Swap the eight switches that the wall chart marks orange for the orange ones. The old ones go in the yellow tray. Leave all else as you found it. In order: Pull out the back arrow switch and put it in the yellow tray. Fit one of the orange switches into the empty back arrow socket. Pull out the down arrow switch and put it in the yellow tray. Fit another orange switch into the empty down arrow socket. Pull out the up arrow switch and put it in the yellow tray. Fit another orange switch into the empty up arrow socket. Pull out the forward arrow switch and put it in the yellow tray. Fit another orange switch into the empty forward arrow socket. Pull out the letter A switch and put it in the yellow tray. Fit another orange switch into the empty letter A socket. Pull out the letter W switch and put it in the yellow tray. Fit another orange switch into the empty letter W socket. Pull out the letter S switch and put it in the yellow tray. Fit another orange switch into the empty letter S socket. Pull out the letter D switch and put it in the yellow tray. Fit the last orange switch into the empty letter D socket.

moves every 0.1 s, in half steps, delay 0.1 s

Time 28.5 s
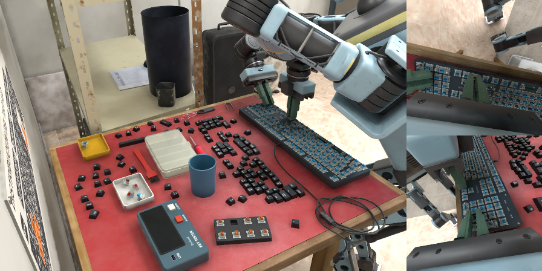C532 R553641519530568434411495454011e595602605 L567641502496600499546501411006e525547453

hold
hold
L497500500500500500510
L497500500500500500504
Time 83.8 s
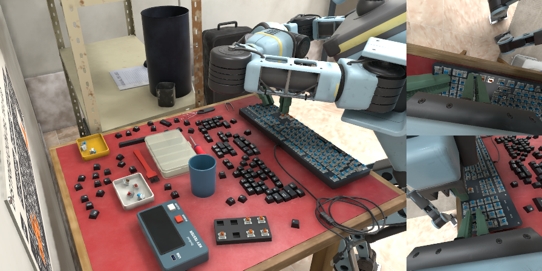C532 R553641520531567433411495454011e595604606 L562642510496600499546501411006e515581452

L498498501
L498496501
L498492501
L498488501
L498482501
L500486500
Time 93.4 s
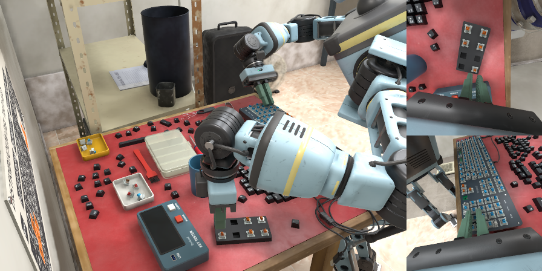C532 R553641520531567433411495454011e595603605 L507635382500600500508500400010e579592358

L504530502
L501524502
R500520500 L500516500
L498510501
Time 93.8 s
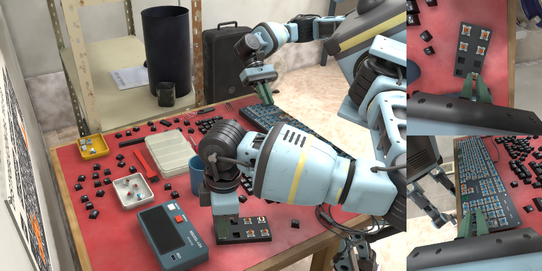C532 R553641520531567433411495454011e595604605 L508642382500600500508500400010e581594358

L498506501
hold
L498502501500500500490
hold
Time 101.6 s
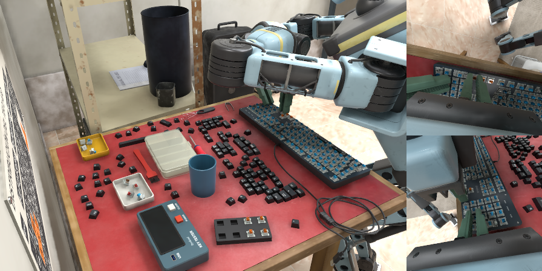C532 R553640520531568434411495454010e595602606 L562641511496600500546502411010e515577453

L500478500e502478496
R500500500
L500496500
L500500500
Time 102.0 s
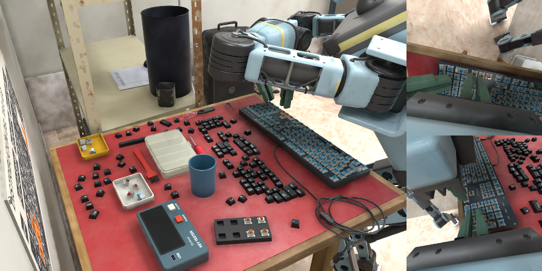C532 R553637520530569434411495454010e595601606 L563637511496600500546502411010e516573452

R500500500 L500500500
R500494500e500504497 L500496500
R500484500e505510494 L500484500e499508498
R500470500e506506488 L500470500e500508497
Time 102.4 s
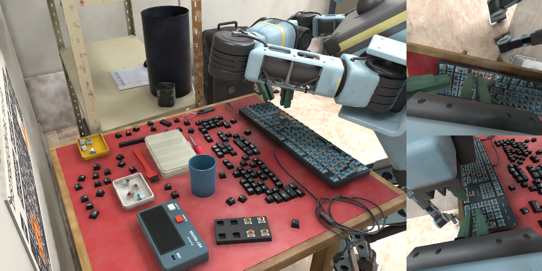C532 R553636520530569434411495454010e595601606 L563636511496600500546502411010e516573452

R500460500e508494487 L500460500501500502500e502496496
R500450500501500502500e505484486 L500450500e505484496
R500448500e503480488 L501448502e505480496
R500454500e503478488 L500456500e503478498
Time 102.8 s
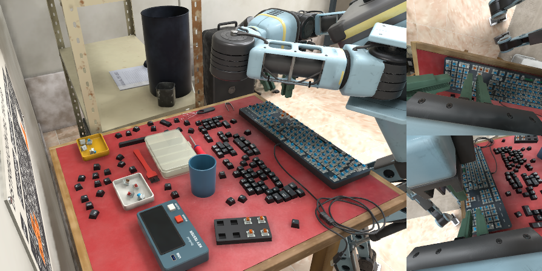C532 R553627520530569434411495454010e596600603 L563627510495600500546502411010e516572451

R500460500e505476489 L500462500e505476496
R500462500e505474489 L500462500e505474496
R500458500e505472489 L501458502e506472498
R500456500e505470489 L498454501e506470498
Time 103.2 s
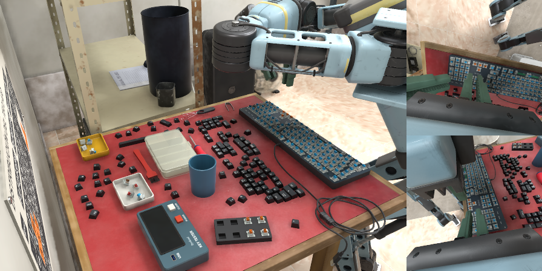C532 R553616520530569434411495454010e597595601 L563616510495600500546502411010e517566451

R500458500e505470489 L498456501e505472496
R500458500e505470489 L500458500e505474496
R500460500e503472488 L500460500e506474498
R500462500e505476486 L501464502e506478498
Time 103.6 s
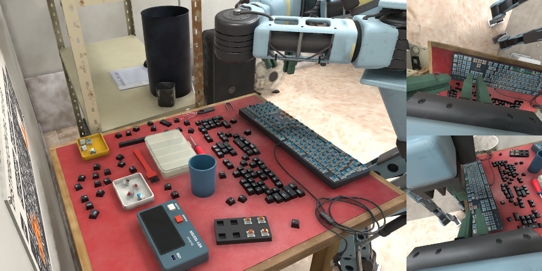C532 R553606520530569434411495454010e598588598 L562606510495600500546502411010e518560450

R502472499499500498500e507480485 L501472502e508486497
R502486499e508492484 L502484499e506498495
Re505504489 L500496500499500498500e503510498
L500502500
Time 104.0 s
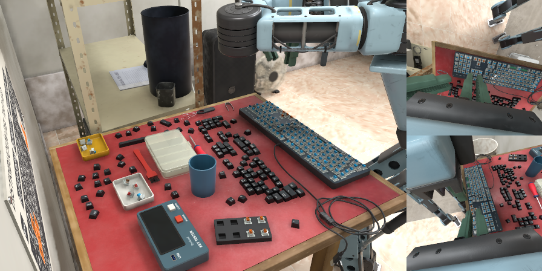C532 R553602520530569434411495454010e600584595 L563601511495600500546502411010e520557450

hold
hold
hold
R503506480500504500490 L495504479500504500500
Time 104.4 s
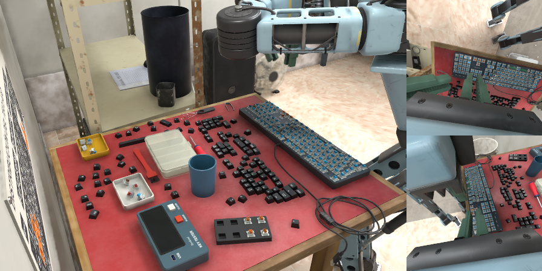C532 R553602520530569434411495454010e600585595 L563602511496600499546501411010e520558450

R507514458502510499500 L488512457500508500500
R512524432503516500500 L479520434500512500500
R515530415504520502500 L472526417500514500500
R517534408503522500500 L466526409502514499500
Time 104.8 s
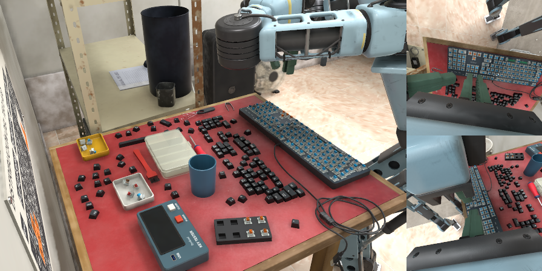C532 R555606509524570432407496462000e600587592 L559605500496600499540501408010e519560440

R518536405503522500500 L460524408502514499500
R517536404503520500500 L454524410500514500500
R518534403501518502500 L451524412500512500500
R519534404500520500500 L449520413500512500500
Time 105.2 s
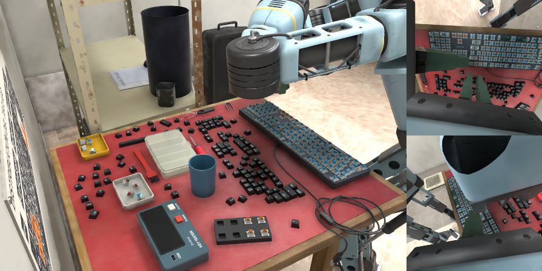C532 R559614488513571431403496477000e598594585 L550611480496600501530502405010e523563411

R518534405500520500500 L449520413500512500500
R518534405500520500500 L453520411498512501500
R518532405498522501500 L459520409498512501500
R519530404498522501500 L472522404500510500500
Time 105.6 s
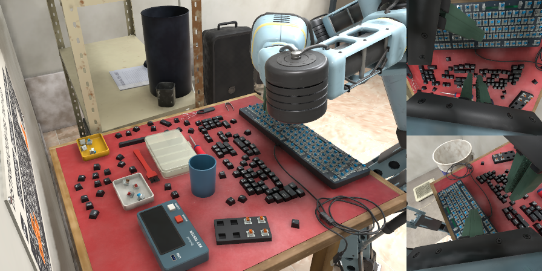C532 R563621467503571430400496492000e597599573 L539615460496600501521502402010e537561385

R519530404497520500500e499524431 L483522401500510500500
R517530408497520500500e514534423 L493520399500512500500
R515530415497518500500e535554413 L501518400500510500500
R513526436e541550423 L511518400500510500500e613464445
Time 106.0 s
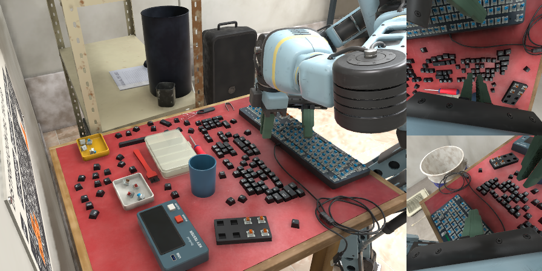C532 R567628446492570429400496507000e598606557 L536620437496600501513502401010e558554366

R508522460e528528453 L519518400501510502500
R503512483 L527518401501510502500
R500506497 L538518403500510500500
L543518407500510500500
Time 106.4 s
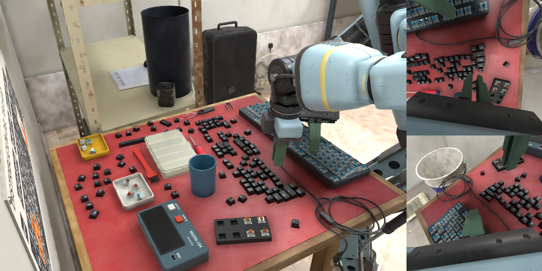C532 R568632438490569429401496510000e604613546 L541624415496600502505502400010e583545356

R500500500 L545518408500512500500e605462498
L546518410498512501500e598468505
L547518411498512501500e585468512
L548522416500514500500e572468514
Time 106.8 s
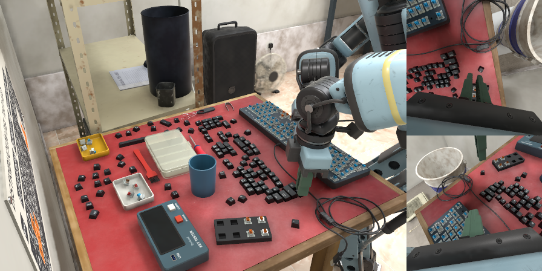C532 R568632438490569429401496510000e604613546 L551628395496600502497502400010e606536355

L546524424500514500500e558476515
L529524442e534490510
L511520460
L502512479
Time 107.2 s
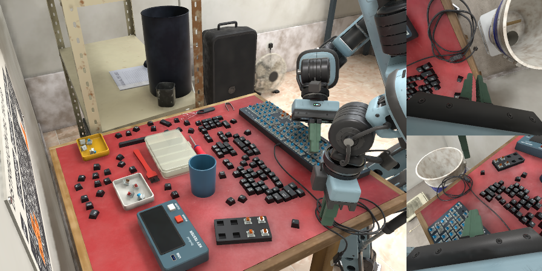C532 R568632438490569429401496510000e604613546 L559633380496600502489502401010e619531358

L500504493
hold
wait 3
L501500502
hold
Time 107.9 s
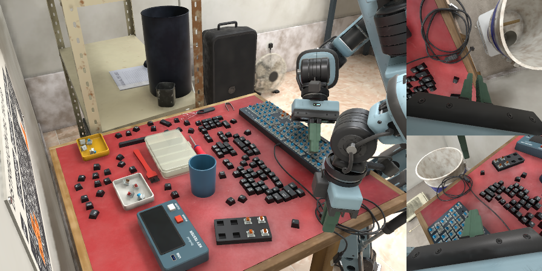C532 R568632438490569429401496510000e603613546 L559634378496600502489501401010e619532358

hold
hold
B501499501
B503497503
L500498500 B505493507
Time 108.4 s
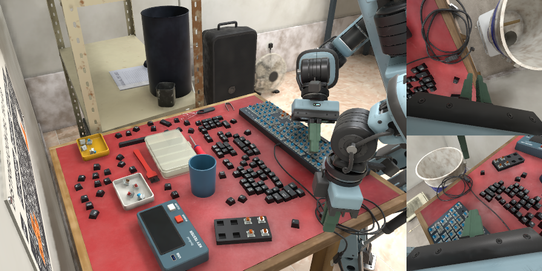C532 R568632438490570429401496510000e603613546 L560634378496600502490502401010e619531358

B508489511
B511485515
B514482518
B517479522
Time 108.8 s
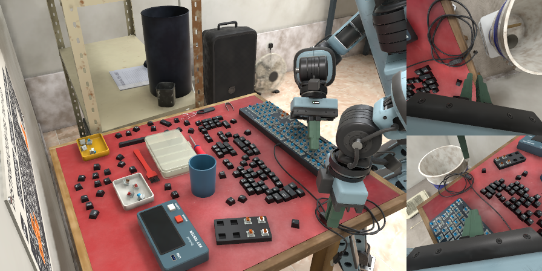C532 R569632442493570428400496506000e601613550 L563634381496600502493502400010e622531363

B520476525
B522473527
B524470529
B525468532
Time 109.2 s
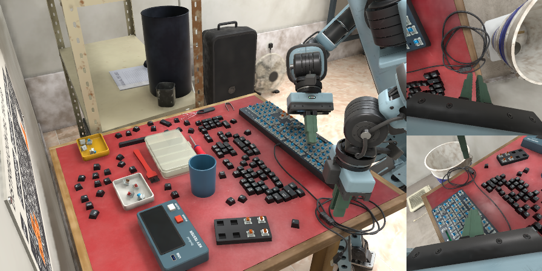C532 R570632449498570428400496499000e593613559 L567634388496600502500502400010e629531375

B527467534
B528466536
B529464537
B530463538
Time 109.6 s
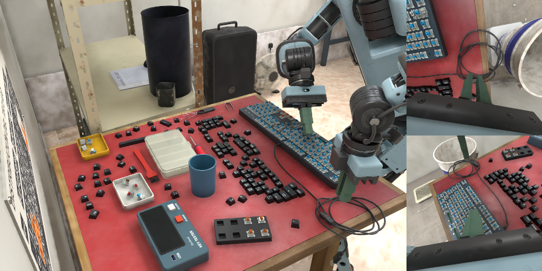C532 R570632461506570428401496488000e582613572 L575634400496600501512502401010e636531392

B531463538
B531463538
B530463538
B529464537
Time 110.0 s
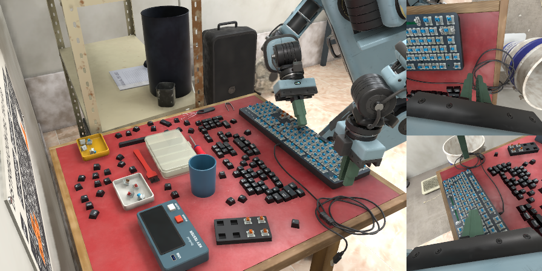C532 R568632473515569430403496476000e568613584 L580634413496600500523501403010e642531412

B528465536
B527466535
B526468533
B525470531
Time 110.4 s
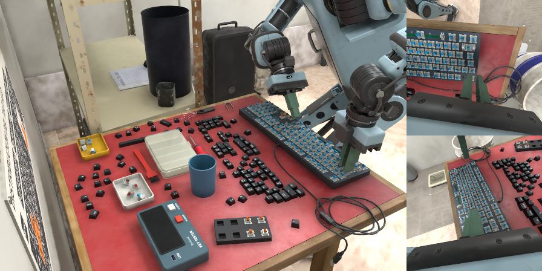C532 R567632482521569431406496467000e553613594 L584634424496600500532501405010e647531431

B523472528
B520475526
B517478523
B515481519
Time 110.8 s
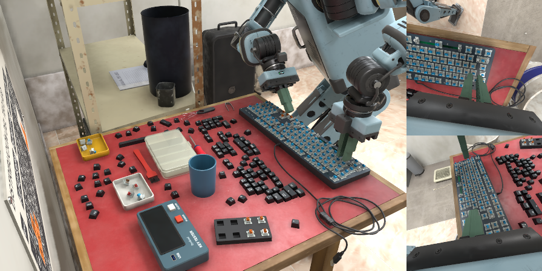C532 R564632491527569433409496459000e540613601 L586634435496600500541501409010e648531447

B512484516
B509488512
B507491509
B504495505
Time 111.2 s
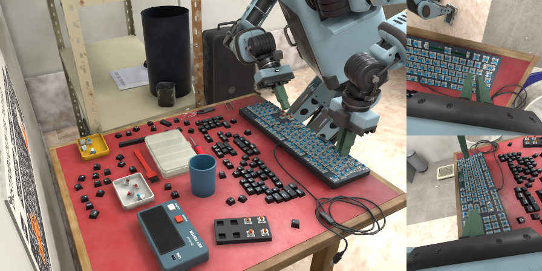C532 R562632496531569435411496454000e533613605 L587634441496600499546501411010e648531456

hold
hold
R502510498 L506510490498500500500
R500522498 L507518484498498498500
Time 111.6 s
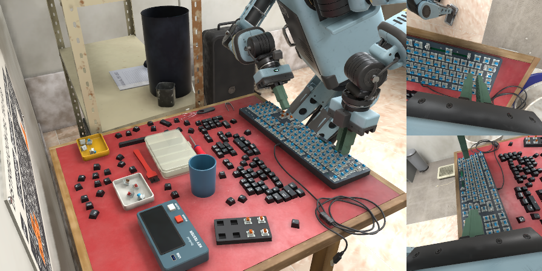C532 R562632496531569435412496453000e532613605 L588634441496600499546501411010e648531458

R498530498 L505522488498498498500
R498534498 L504522492
R500532498 L504514496
R500524500
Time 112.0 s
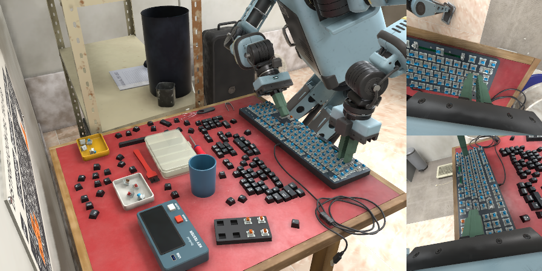C532 R562638496531569435412496453000e534615606 L589639439497600498547500412010e647533456

R500512500
hold
R500500500
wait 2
R500504498
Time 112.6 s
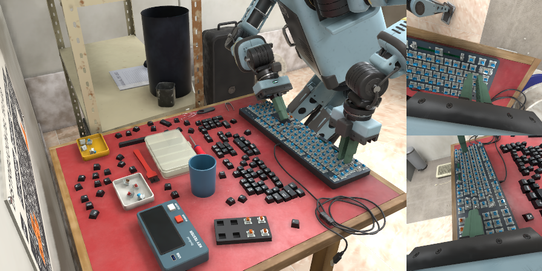C532 R562641496531569435412496453000e535616607 L589639439497600498547500412010e647533456

R500514498500500502500
R502518498
R500522500
R498530502
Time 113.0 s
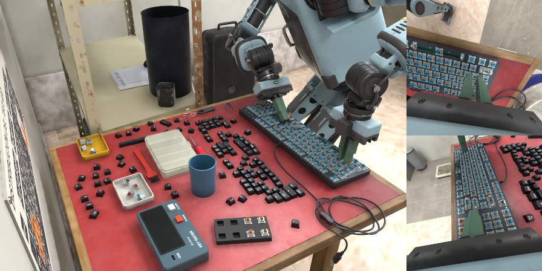C532 R562642495531569434412495453000e535616606 L589639439497600498547500412010e647533456

R498534504
R496538506
hold
R496538506
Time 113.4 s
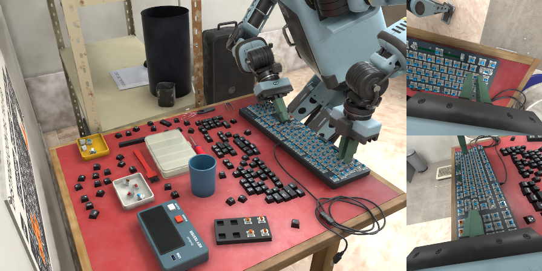C532 R562642495531567433412494453000e536617607 L589639439497600498547500412010e647533456

hold
hold
R496540506 L498502494
R496544506 L496504490498502498500
L496506492
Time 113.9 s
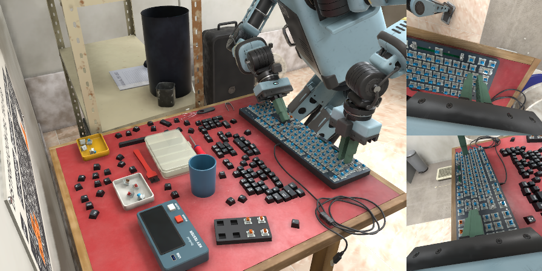C532 R562642495532566432412494453000e536617607 L589639438497600497547499412010e646533455

L498508496
R496546508 L500510498
L498510498
L498508498
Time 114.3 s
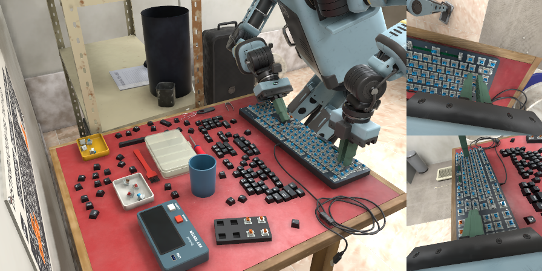C532 R562642495532566432412494453000e536617607 L589641438497600497546498411010e645534454

hold
R496546506 L500504498500500500490
hold
hold
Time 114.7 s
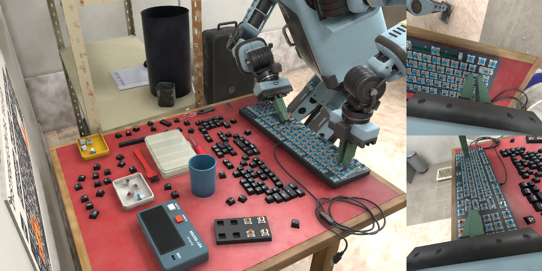C532 R562642495532566432412494453000e536617607 L589641438497600496546498411006e645534454

L500504498502500500500
hold
hold
L500500498
L500496498e506502506
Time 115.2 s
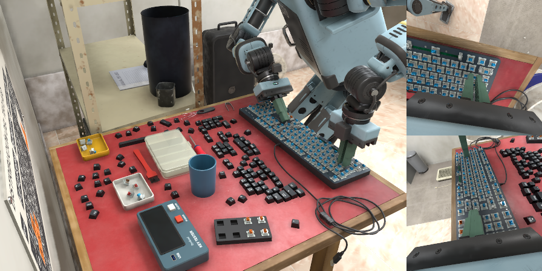C532 R562642495532566432412494453000e536617607 L589641438497600497546499411006e645534454

L500492498
L500488498
L500484498
L500488498
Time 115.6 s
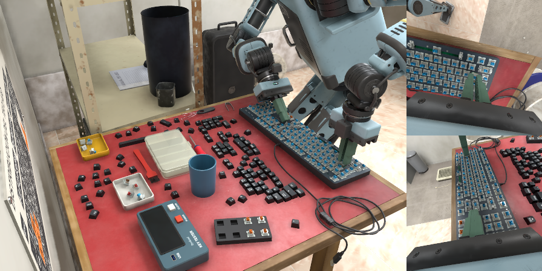C532 R562642495532566432412494453000e536618607 L589639438497600497546499411006e646534455

L500492498
hold
hold
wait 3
L498504496
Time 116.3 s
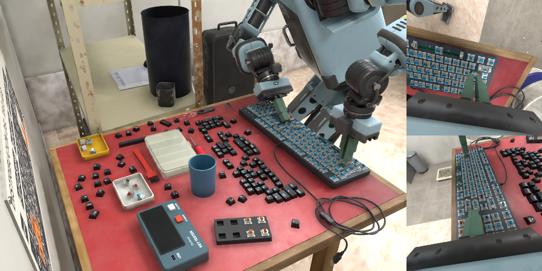C532 R562642495532566432412494453000e536618607 L589638438497600497546499411006e647533456

hold
hold
hold
L500490498
L496476498
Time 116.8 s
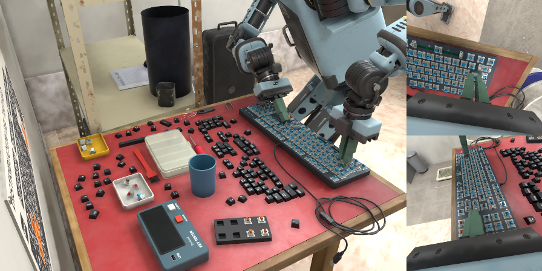C532 R562642495532566432412494453000e536618607 L589638438497600497546499411006e646533455

L478470501498500502500
L456470506498500504500e498504496
L428480511498500506500e483520477
L407492514496500508500e462530456
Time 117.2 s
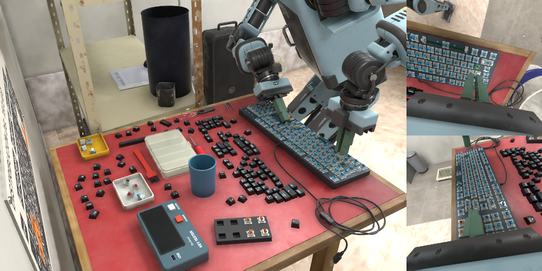C532 R562642495532566432412494453000e536617607 L586632438496600496546498411006e647532456

L395500517494500510500e448536446
L393502517494500510500e442540446
L395502519496500510500
L395500517496502510500
